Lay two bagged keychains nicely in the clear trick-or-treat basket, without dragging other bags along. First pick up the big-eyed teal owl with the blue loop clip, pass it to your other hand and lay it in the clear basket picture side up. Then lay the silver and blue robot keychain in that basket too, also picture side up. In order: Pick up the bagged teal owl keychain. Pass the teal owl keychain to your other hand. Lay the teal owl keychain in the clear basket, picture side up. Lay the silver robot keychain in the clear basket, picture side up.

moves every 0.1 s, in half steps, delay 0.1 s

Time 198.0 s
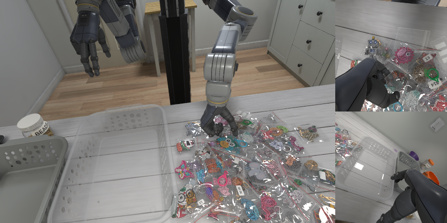C541 R445559389500600500489500401096t515488623i523606624m506606625r490540566l479539560e459575447 L538614355551579466566439457019t515477624i515430625m506456574r490460566l478461560e559553427

L498492504t500497501i500505500
L498492504t500497501i500505500
L498492504t499497500i500505500
L497490507t499495500i500505500
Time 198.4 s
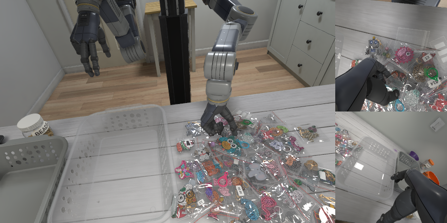C541 R445559389500600500489500401096t515488623i523606624m506606625r490540566l479539560e459575447 L538613355551579466566439457012t516473625i515435625m506456574r490460566l478461560e559553427

L497490507t500495500i501505500
L498490504t500495500i500505500
L498490504t500495500i500505500
L498492504t500495500i500506500
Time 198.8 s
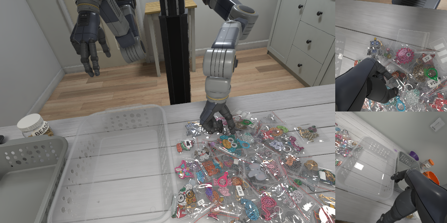C541 R445559389500600500489500401096t515488623i523606624m506606625r490540566l479539560e459575447 L538611356551579466566439457003t515467625i516441626m506456574r490460566l478461560e560552427

L499492506t500495500i501506500
L499492506t500495500i501506500
L498492504t500494499i501507498
L498494504t500493499i501507498
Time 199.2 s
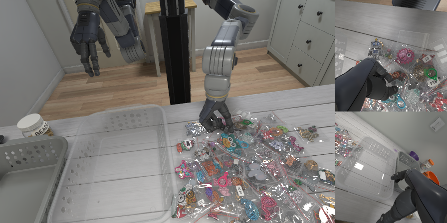C541 R445559389500600500489500401096t515488623i523606624m506606625r490540566l479539560e459575447 L537610356551579466566439457000t515464625i516446626m506456574r490460566l478461560e560552427

Lt500494499i500504499
Lt501489497i501508498m500500499r500500499l500499499
Lt501484495i502513496m500500497r500500497l501500497
Lt502483494i503515494l501499497
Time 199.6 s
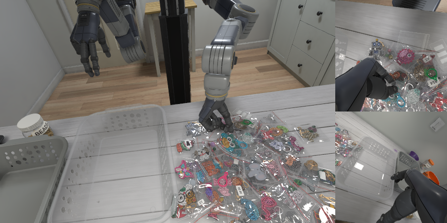C541 R445559389500600500489500401096t515488623i523606624m506606625r490540566l479539560e459575447 L537609356551579466566439457000t515463626i516447626m506456574r490460566l478461559e560552427

Lm500500497r500500497
Lt502482494i502515494m500500497r500500497l501499498
L502498503m500500497r500500497l500500498
Lm500500497r500500497l500500498
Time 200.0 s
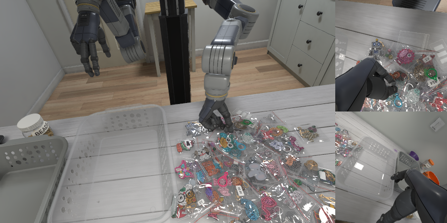C541 R445559389500600500489500401096t515488623i523606624m506606625r490540566l479539560e459575447 L537609356551579466566439457000t514463625i516448626m506456569r490460562l479460556e560552427

Lm500500497r500500497l500500498
L500498503m500500497l500499498
Lm500500497r500499498l500499498
Lm500500497r500499498l500499498
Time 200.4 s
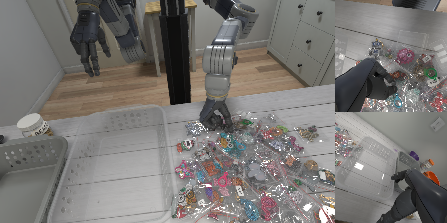C541 R445559389500600500489500401096t515488623i523606624m506606625r490540566l479539560e459575447 L537609356551579466566439457000t514462625i516448626m506456566r490460558l479460553e560552427

Lm500499498
Lr500499499l500499499
Lm500499499
Rt500502501i500497501m500498500 Lt503484495r499499499
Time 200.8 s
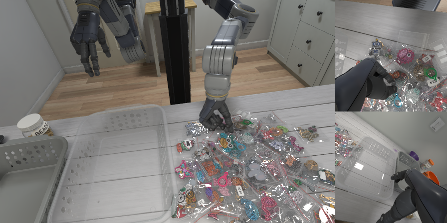C541 R445559389500600500489500401096t515488623i523606624m506606625r490540566l479539560e459575447 L537609356551579466566439457000t514462625i516448626m506455563r490459557l478458551e560552427

R502500503499502498500t500510501i500487501m500490500 L500492503t502486496i502513495r499499499
R508500504497504495500t500511501i500486501m500488500 L500484503t502487497i502512496
R517500507494510492500t500513501i501489500m500488500 L500468503t502488497i502511496m500500501r500499500
R529502509491516487500t500512500i501490500m500488500 L501452504t502489497i502511496r500500501l501501501
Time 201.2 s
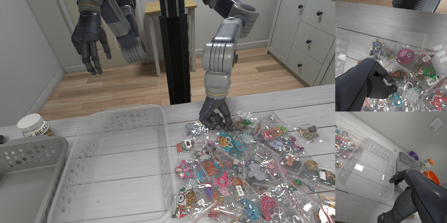C541 R447559389502600498486499401080t515498624i523592626m506596625r490540566l479539560e459575448 L537607356551579466566439457000t514462626i516447626m506455563r490458556l478458551e560551427

R538504512489520484500t500512500i500489500m500488500 L501438504t502489497i502510497m500501502r500500502
R545504515486522480500t500511500i500489500m500488500 L501428504m500501502l501501502
R548504513485524479500t500511500i500489500m500488500 L498428504m500501502r500500502e490460497
R548504513486526480500t500510500i500495500m500493500 L496434505500496500500m500500502e488460496
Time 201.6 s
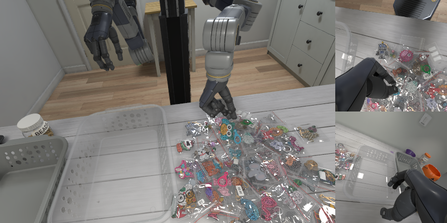C541 R456560391515598488470493405051t515513625i524579626m506580625r490540566l479539560e466580452 L537593356551579466566439457000t515464626i517449626m506456565r490458558l479459553e561545426

R549506514486524480500t500502500i500495500m500495500 L493448507501490502500m500500502l500500501e489468498
R549506514485524479500t500503500m500497500 L488460511502486506500i501508497
R548504513485524479500t500501500m500498500 L485472513501480509500r500501501
R549506514485524479500t500501500 L482480515501474509500t501488497l501501501
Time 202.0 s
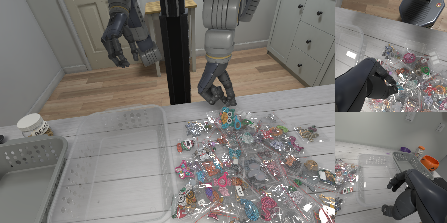C541 R468561393526593473451489414038t515519625i524572626m506573625r490540566l479539560e473586460 L536582357551581471571441462000t514465626i517449625m506456567r490458559l478459554e560538426

R549506514485526479500t500502500 L481482518502470510500m500500501
R549506514486526480500 L478482521504468512500
R549506514486524480500 L479482519502466513500
R549506514485524479500 L478482518502466513500
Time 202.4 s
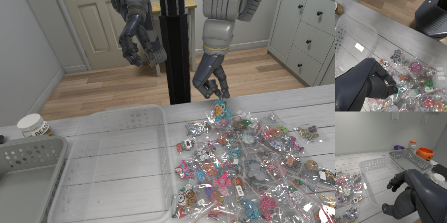C541 R479562395533584457434489426036t515521625i524572626m506573625r490540566l479539560e478592470 L531579361549586485583448479000t514465626i518450625m506456568r490459560l479460554e560538426

R549506514485524479500 L477482519502468513500
R549506514485524479500 L478482521504468512500
R548508513487524478500 L479482519504466512500
R548506513487524478500 L478482521502468513500e521504505
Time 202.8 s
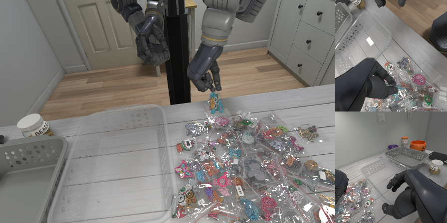C541 R491563397536572441420493441036t515521625i524572626m506573625r490540566l479539560e481597479 L526575365543590499590457501000t513465626i518450625m506456568r490459560l479460554e563539426

R544506511487522482500 L478482521502468513500
R534504510490518485500 L479482519504466512500
R520502508493510490500 L479482519504466512500
R510502503497504495500 L478482521502468513500
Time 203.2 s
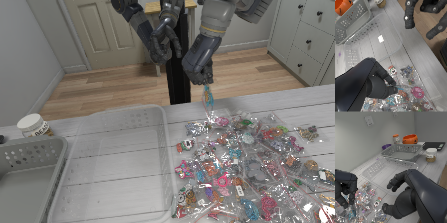C541 R499564399535562430411499454036t515521625i524572626m506573625r490540566l479539560e483598484 L521572370532594510591466523000t513465626i518450625m506456568r490459560l479460554e568540427

R501500502499502498500 L478482521502468513500
L479482519504466512500
L479482519504466512500
L478482521502466513500
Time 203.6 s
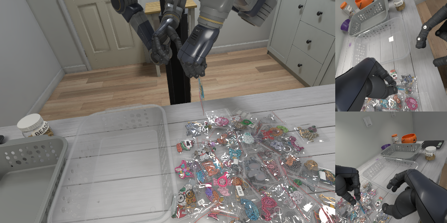C541 R500564399535561429410500455036t515521625i524572626m506573625r490540566l479539560e483599485 L516568374519596519585474545000t513465626i518450625m506456568r490459560l479460554e572544428

L478484521501468512500e520508508
L481484518502470510500
L483486517504474509500
L486488515503480508500
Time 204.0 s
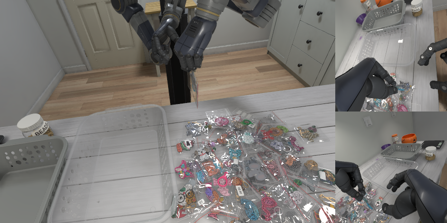C541 R500564399535561429411500455036t515521625i524572626m506573625r490540566l479539560e483599485 L512564378505597523574480564000t513465626i518450625m506456568r490459560l479460554e576546430

L491492511501486504500
L493494507500490503500
hold
L498498504
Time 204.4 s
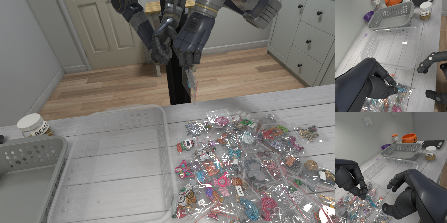C541 R500564399535561429411500455036t515521625i524572626m506573625r490540566l479539560e483599485 L510563380500597524568483571000t513465626i518450625m506456568r490459560l479460554e578547431

hold
hold
hold
hold
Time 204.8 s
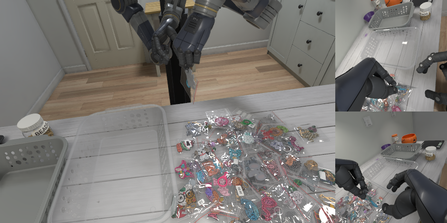C541 R500564399535561429411500455036t515521625i524572626m506573625r490540566l479539560e483599485 L510563380500597524568482571000t513465626i518450625m506456568r490459560l479460554e578547431

R498498504
R496498505 L497498502
hold
hold
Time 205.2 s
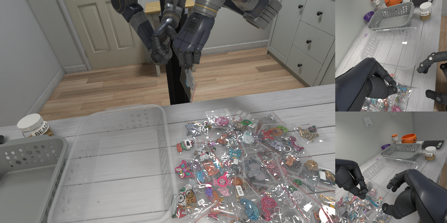C541 R500564399535561429411500455036t515521625i524572626m506573625r490540566l479539560e483599485 L510563380500597524568482571000t513465626i518450625m506456568r490459560l479460554e578547431

hold
hold
hold
hold
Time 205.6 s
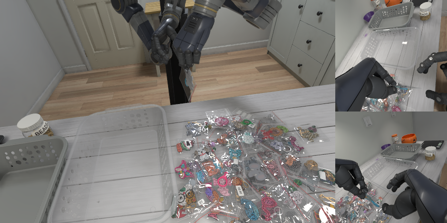C541 R500564399535561429411500455036t515521625i524572626m506573625r490540566l479539560e483599485 L510563380500597524568482571000t512465626i518450625m506456568r490459560l479460554e578547431

hold
hold
hold
hold
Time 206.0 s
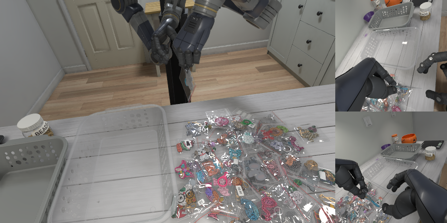C541 R500564399535561429411500455036t515521625i524572626m506573625r490540566l479539560e483599485 L510563380500597524568482571000t512464626i518450625m506456568r490459560l479460554e578547431

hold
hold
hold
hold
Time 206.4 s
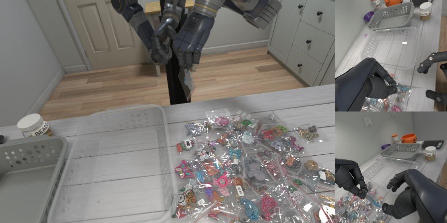C541 R500564399535561429411500455036t515521625i524572626m506573625r490540566l479539560e483599485 L510563380500597524568482571000t513465626i518450625m506456568r490459560l479460554e578547431

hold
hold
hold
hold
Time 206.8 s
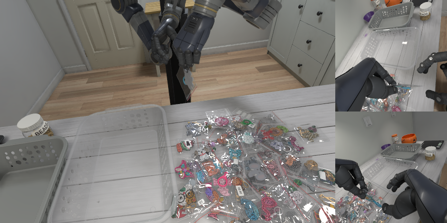C541 R500564399535561429411500455036t515521625i524572626m506573625r490540566l479539560e483599485 L510563380500597524568482571000t514465626i518450625m506456568r490459560l479460554e578547431

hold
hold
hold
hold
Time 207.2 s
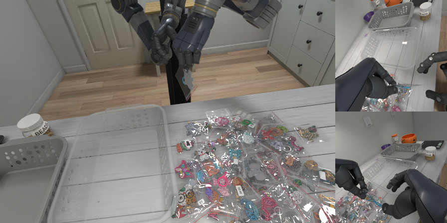C541 R500564399535561429411500455036t515521625i524572626m506573625r490540566l479539560e483599485 L510563380500597524568482571000t514465626i518450625m506456568r490459560l479460554e578547431

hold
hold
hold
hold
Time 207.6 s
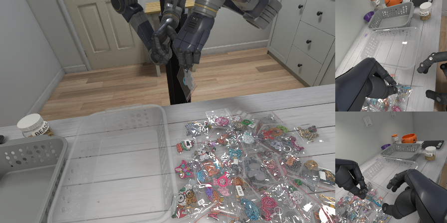C541 R500564399535561429411500455036t515521625i524572626m506573625r490540566l479539560e483599485 L510563380500597524568482571000t513465626i518450625m506456568r490459560l479460554e578547431

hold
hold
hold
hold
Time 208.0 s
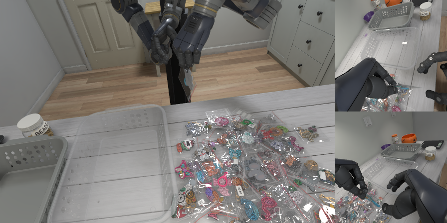C541 R500564399535561429411500455036t515521625i524572626m506573625r490540566l479539560e483599485 L510563380500597524568482571000t513465626i518450625m506456568r490459560l479460554e578547431

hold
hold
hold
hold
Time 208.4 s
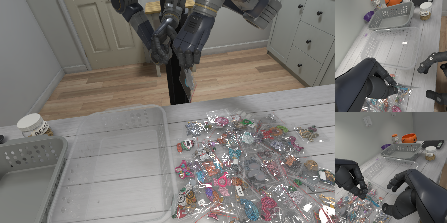C541 R500564399535561429411500455036t515521625i524572626m506573625r490540566l479539560e483599485 L510563380500597524568482571000t513465626i518450625m506456568r490459560l479460554e578547431

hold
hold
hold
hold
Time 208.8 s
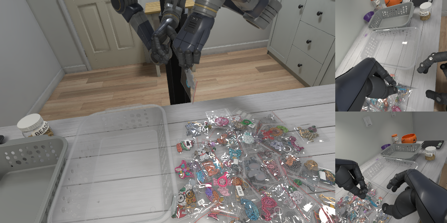C541 R500564399535561429411500455036t515521625i524572626m506573625r490540566l479539560e483599485 L510563380500597524568482571000t513465626i518450625m506456568r490459560l479460554e578547431

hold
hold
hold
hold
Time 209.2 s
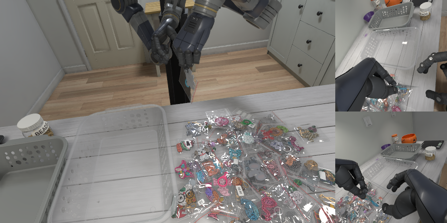C541 R500564399535561429411500455036t515521625i524572626m506573625r490540566l479539560e483599485 L510563380500597524568482571000t514465626i518450625m506456568r490459560l479460554e578547431

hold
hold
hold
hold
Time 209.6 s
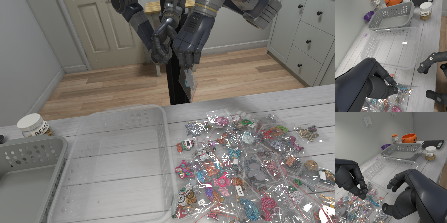C541 R500564399535561429411500455036t515521625i524572626m506573625r490540566l479539560e483599485 L510563380500597524568482571000t514465626i518450625m506456568r490459560l479460554e578547431

R502502499
R505506494500502500500
R510514486500504500500
R514522478500506500500 L498500501
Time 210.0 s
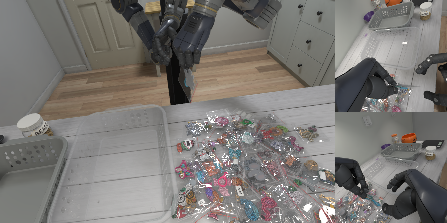C541 R501565398534561429410500456036t515521625i524572626m506573625r490540566l479539560e483599485 L510563380500597524568482571000t513465626i518450625m506456568r490459560l479460554e578547431

R519530472500506500500
R521532468500506500500t500505500i500495500m500496500
R518528473500506500500t500506500i500494500m500495500
R514522478499506498500i500493500m500495500
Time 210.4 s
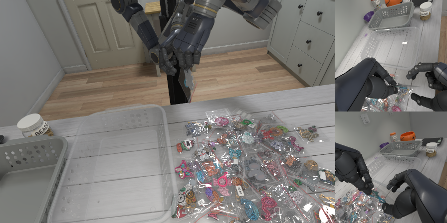C541 R506572391531562427408500461031t515524625i524569626m506571625r490540566l479539560e484598484 L510563379500597524568482571000t513465626i518450625m506456568r490459560l479460554e578547431

R510514486t500505500i500493500m500495500
R505508494t500505500i500493500m500495500
R502504499500500500500t500505500i500493500m500495500
Rt500505500i500493500m500495500
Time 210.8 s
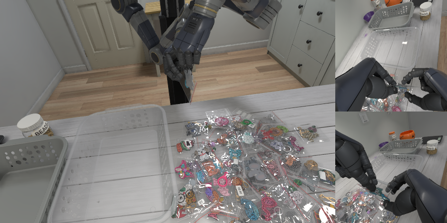C541 R508575387530561427407500463017t515530625i524560626m506564625r490540566l479539560e484597483 L510563379500597524568482571000t513465626i518450625m506456568r490459560l479460554e578547431

Rt500505500i500493500m500495500
Rt499505500i500493500m500495500
Rt499505500i500493499m500495500
Rt500506500i499493498m500495500
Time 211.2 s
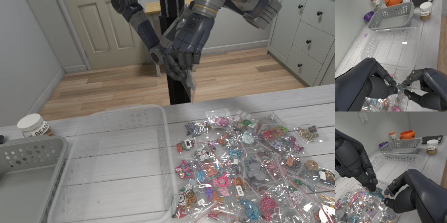C541 R508576387529561427407500463005t515536625i525553626m506558626r490540566l479539560e484597483 L510563379500597524568482571000t513465626i518450625m506456568r490459560l479460554e578547431

Rt500507499m500495500
Rt500509499m500494499
Rt500504499i499497499m500494499
Rm500494499
